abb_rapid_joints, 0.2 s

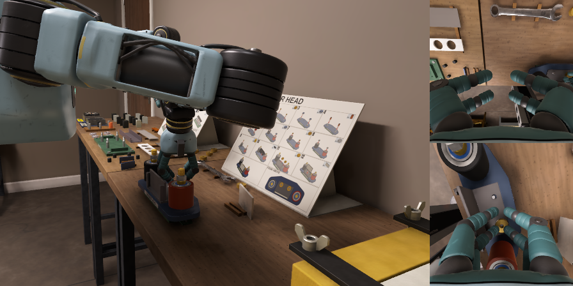R joints 77 36 -93 125 -108 72 -74, 350 -14 75, 7 27 -96, 96 -27 -1, 7, tips 19 -11 131, 19 11 131, -19 11 131, -19 -12 131. L joints 106 66 -96 116 -80 94 -39, 423 261 206, 0 -1 -100, 2 -100 1, 24, tips 19 20 109, 19 -20 109, -19 -19 109, -19 20 109. Torso joints 734. Base. Camera 62 -745 334, 46 86 -21, 88 -47 3
T_ROB_R: MoveAbsJ [77.5,36.4,-93.2,125.2,-108.4,71.8,-74.4], vmax, fine, tool0;
T_ROB_R: g_MoveTo 6.8;
T_ROB_R: Set_thumb [18.7,-11.5,131.2];
T_ROB_R: Set_index [18.6,11.5,130.8];
T_ROB_R: Set_middle [-18.6,11.4,130.8];
T_ROB_R: Set_ring [-18.6,-11.5,130.8];
T_ROB_L: MoveAbsJ [105.8,66.0,-96.0,115.7,-80.4,94.5,-39.3], vmax, fine, tool0;
T_ROB_L: g_MoveTo 23.7;
T_ROB_L: Set_thumb [18.6,19.9,109.2];
T_ROB_L: Set_index [18.6,-20.0,109.4];
T_ROB_L: Set_middle [-18.6,-19.5,109.1];
T_ROB_L: Set_ring [-18.6,19.5,109.3];
Set_torso [733.9];
Set_base [0.0,0.0,0.0];

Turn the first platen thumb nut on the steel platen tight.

T_ROB_R: MoveAbsJ [77.4,37.7,-92.8,120.5,-96.1,68.5,-114.9], vmax, fine, tool0;
T_ROB_R: g_MoveTo 6.7;
T_ROB_R: Set_thumb [19.1,-11.7,131.0];
T_ROB_R: Set_index [18.6,11.7,130.9];
T_ROB_R: Set_middle [-18.6,11.6,130.5];
T_ROB_R: Set_ring [-18.6,-11.6,130.8];
T_ROB_L: g_MoveTo 23.9;
T_ROB_L: Set_thumb [18.6,20.1,109.2];
T_ROB_L: Set_index [18.6,-20.2,109.3];
T_ROB_L: Set_middle [-18.6,-19.4,109.2];
T_ROB_L: Set_ring [-18.6,19.5,109.4];
